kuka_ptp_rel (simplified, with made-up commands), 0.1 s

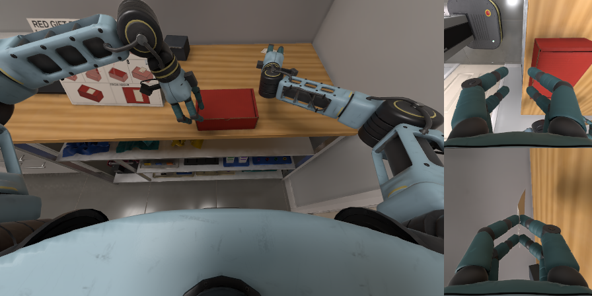R joints 73 36 -89 87 -7 -65 -81, 716 -206 1002, 96 -24 -17, -15 9 -98, 0, tips 19 -4 130, 19 7 132, -19 8 130, -19 -4 130. L joints 97 45 -87 115 -77 81 71, 412 79 1013, 0 -26 -96, 100 1 -1, 30, tips 19 23 131, 19 -23 131, -19 -23 131, -19 23 131. Torso joints 678. Base. Head 0 63. Camera 117 0 1358, 46 0 -89, -1 -100 0

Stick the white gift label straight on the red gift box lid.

R: PTP_REL {A1 -0.77, A2 1.91, A3 -0.53, A4 5.33, A5 -1.25, A6 -0.67, A7 0.02}
L: PTP_REL {A1 0.24, A2 -4.15, A3 -0.34, A4 -4.75, A5 -1.10, A6 1.61, A7 -7.41}
L: GRIP(29.5)
